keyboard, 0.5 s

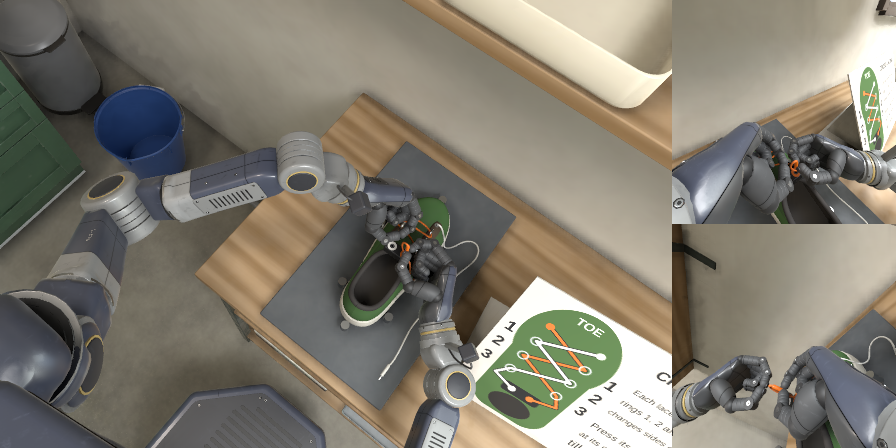R 168 851 299, -72 -17 67, 68 3 74, 0, tips 17 37 106, 19 52 108, 7 45 63, -10 42 56, -22 42 51. L 158 834 308, 31 81 -49, -84 0 -54, 0, tips 17 -39 106, 20 -51 108, 7 -44 68, -10 -41 61, -22 -40 55. Base. Camera 1011, 6 93 37, 100 -6 0

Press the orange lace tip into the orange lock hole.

R> a1 f5 i1 j1 L> d10 s10 i16 q2 j11
